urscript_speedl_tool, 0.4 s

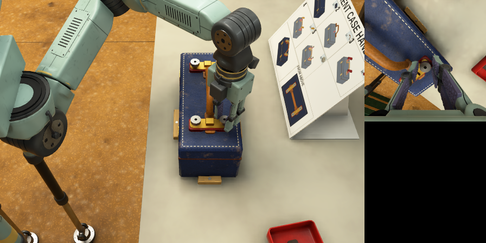R 93 675 549, 0 100 0, 71 0 -70, 30. Base. Camera 1639, -1 78 62, 100 1 0

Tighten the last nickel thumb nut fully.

speedl(in_tool([0.001, 0.000, -0.001, 0.00, 0.00, 0.17]), a=5)
rq_move(217)
set_base([0.000, 0.000, 0.000])
